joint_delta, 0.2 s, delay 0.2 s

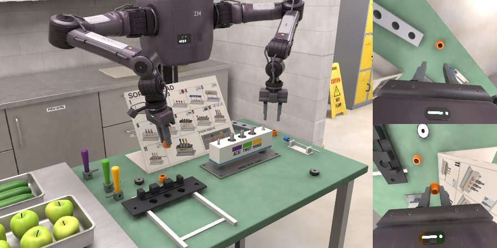R joints 92 76 -112 118 -64 0 40, 373 -283 120, 0 21 -98, -100 0 0, 22. L joints 98 52 -123 115 -63 -7 101, 394 223 96, 0 -1 -100, 77 64 0, 42. Torso joints 852. Base. Camera 1336 -859 604, -77 53 -36, 57 82 -2

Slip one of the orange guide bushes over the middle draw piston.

R501333534478498502650487 L426571509482530444456500 T501 B500500500
